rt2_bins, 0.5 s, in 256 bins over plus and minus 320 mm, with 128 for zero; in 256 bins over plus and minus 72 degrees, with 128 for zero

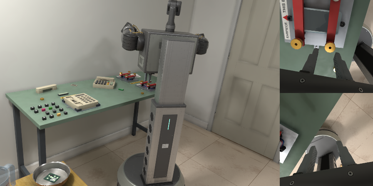R 364 -222 95, 0 0 -100, -22 -98 0, 46. L 386 2 90, 1 1 -100, -92 -40 -1, 36. Base. Camera -1465 615 692, 90 -27 -35, -25 -96 10

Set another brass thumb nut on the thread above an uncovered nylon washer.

0 114 182 128 128 128 172 149 128 183 129 127 128 179 172 128 128 128
